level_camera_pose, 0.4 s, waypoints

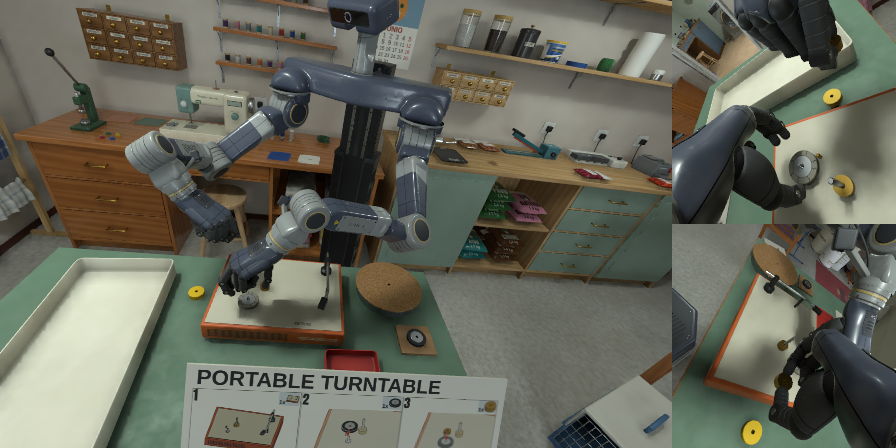R -222 482 574, 0 100 -1, 99 0 -16, 8, tips 17 31 106, 18 63 108, 7 45 63, -10 43 56, -22 42 51. L -125 525 483, -3 100 -1, 94 3 34, 59, tips 15 -10 125, 24 -84 125, 6 -84 125, -10 -40 66, -22 -39 60. Base. Camera 634, 8 56 82, 99 -14 0
R445620393500600499599500484008t500500500i500500500m500500500r500500500l500500500 L469631371497600499594503534059t500500500i500500500m500500500r500500500l500500500 B500500500

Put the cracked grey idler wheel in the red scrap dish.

R445620393499600499599500484000t500504498i502492496m500499500l501499501 L468639370497600499594503534059l501500500
